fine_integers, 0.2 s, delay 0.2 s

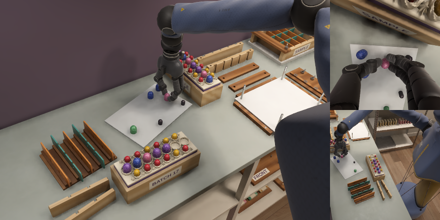R 913 10 38, 0 0 -100, -76 -65 0, 12, tips 0 -19 176, 15 12 177, -15 20 178. Camera -24 235 866, 70 -16 -69, -18 -98 4
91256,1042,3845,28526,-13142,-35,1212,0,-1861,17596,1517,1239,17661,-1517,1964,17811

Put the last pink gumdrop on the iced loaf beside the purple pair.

91194,1117,6039,28525,-13143,-30,0,0,-1504,17481,1517,1156,17668,-1517,1368,17603
